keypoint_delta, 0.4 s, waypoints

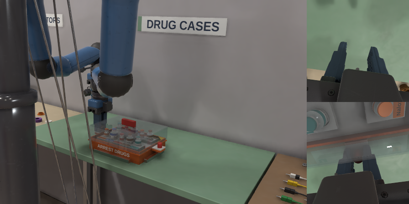R -195 395 1148, 0 100 0, -52 0 -85, 19. L -244 327 1365, 0 100 1, -53 1 -85, 38. Base. Camera 449, 1 23 97, 100 -5 0

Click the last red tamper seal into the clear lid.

R500497500504501507496501493 L500500500500500499500500499
